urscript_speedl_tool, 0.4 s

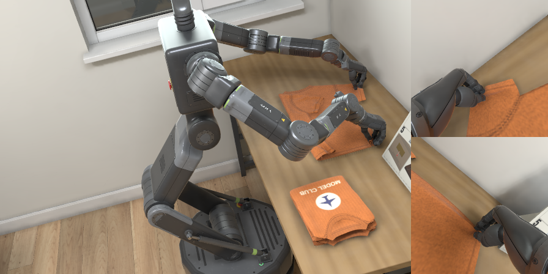R 401 1158 1403, 1 100 1, 98 -2 17, 0, tips 15 40 124, 21 53 126, 5 49 126, -12 47 122, -27 49 109. L 436 1153 1756, 1 100 0, -99 1 -17, 0, tips 15 -40 125, 22 -53 126, 5 -51 126, -13 -47 122, -28 -49 109. Base. Camera 1174, -11 59 80, 98 19 0

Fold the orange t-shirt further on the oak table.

speedl(in_tool([0.000, -0.007, -0.017, -0.05, -0.02, 0.01]), a=5) # right
rq_move(255) # right
set_thumb([0.000, 0.000, 0.000]) # right
set_index([0.000, 0.000, 0.000]) # right
set_middle([0.000, 0.000, 0.000]) # right
set_ring([0.000, 0.000, 0.000]) # right
set_little([0.000, 0.000, 0.000]) # right
speedl(in_tool([0.001, 0.026, -0.062, 0.06, 0.00, 0.00]), a=5) # left
rq_move(255) # left
set_thumb([0.000, 0.000, 0.000]) # left
set_index([0.000, 0.000, 0.000]) # left
set_middle([0.000, 0.000, 0.000]) # left
set_ring([0.000, 0.000, 0.000]) # left
set_little([0.000, 0.000, 0.000]) # left
set_base([0.000, 0.000, 0.000])
